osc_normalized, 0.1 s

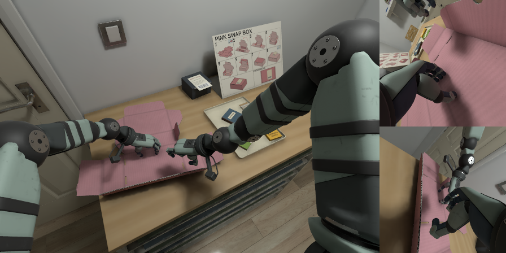R 449 -73 92, 11 13 -99, 55 82 17, 33, tips 12 8 91, 13 70 91, 5 37 62, -8 34 55. L 559 36 15, 6 -1 -100, -2 100 -1, 46, tips 13 -10 104, 18 -68 105, 3 -68 105, -10 -68 102. Base. Head -14 49. Camera 126 -20 636, 64 -16 -75, -25 -97 0

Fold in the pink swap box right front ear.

[-0.015, -0.049, 0.008, -0.015, 0.010, -0.032, 0.21, 0.000, 0.000, 0.000, 0.000, 0.000, 0.000, 0.000, 0.000, 0.000, 0.000, 0.000, 0.000, -0.001, -0.002, 0.001, 0.000, 0.000, 0.000, -0.22, 0.000, 0.000, 0.000, 0.000, 0.000, 0.000, 0.000, 0.000, 0.000, 0.000, 0.000, 0.000, 0.000, 0.000, 0.000, 0.000, 0.000]
